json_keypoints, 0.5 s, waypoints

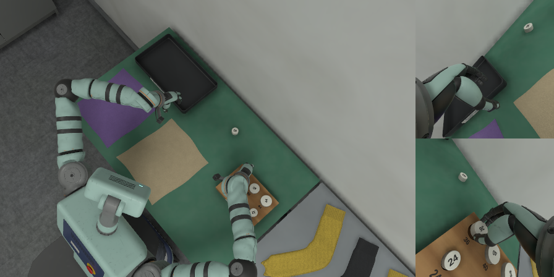R 634 -151 58, 0 0 -100, 98 20 0, 28, tips 13 20 104, 18 60 105, 3 60 105. L 603 240 100, 0 0 -100, -100 0 0, 50, tips 13 -8 105, 18 -70 105, 3 -71 105. Base. Camera 284 -317 1555, 22 23 -95, 75 -66 1
{"right": {"points": [634.4, -150.7, 178.0, 610.8, -155.8, 58.0, 657.7, -146.2, 57.9], "thumb": [12.7, 19.8, 104.1], "index": [17.7, 60.3, 105.3], "middle": [3.0, 60.3, 104.6]}, "left": {"points": [603.2, 239.6, 220.5, 567.7, 239.7, 100.6, 637.9, 239.5, 100.3], "thumb": [12.6, -7.5, 104.7], "index": [18.2, -70.0, 105.2], "middle": [3.1, -70.7, 105.5]}, "base": [0.0, 0.0, 0.000]}

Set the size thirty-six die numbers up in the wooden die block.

{"right": {"points": [631.4, -150.8, 174.0, 615.1, -154.5, 54.0, 647.7, -147.8, 54.0], "thumb": [14.8, 42.5, 97.1], "index": [17.0, 45.8, 101.3], "middle": [3.1, 54.4, 103.1]}, "left": {"points": [603.0, 239.4, 220.8, 567.2, 239.4, 101.0, 638.0, 239.3, 100.7], "thumb": [12.7, -7.7, 104.7], "index": [18.1, -69.4, 105.2], "middle": [3.1, -70.9, 105.5]}, "base": [-0.1, 0.8, 0.000]}
